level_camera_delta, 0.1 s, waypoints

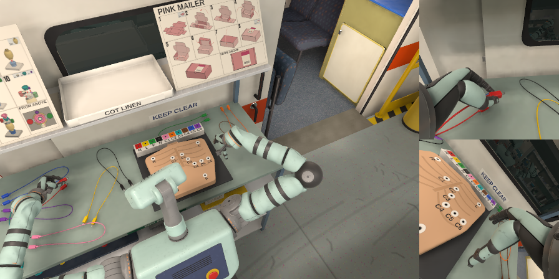R 34 963 756, 0 100 0, -44 0 90, 81, tips 13 -10 103, 18 89 104, 3 90 105. L -647 993 617, 44 71 55, 68 14 -72, 2, tips 13 -29 104, 14 -49 105, 5 -37 54. Base. Camera 1096, -1 76 65, 100 2 0

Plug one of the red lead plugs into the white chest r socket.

R500500500500500500500 L527466513503518520498t502487495i502513495m500499499 B500500500
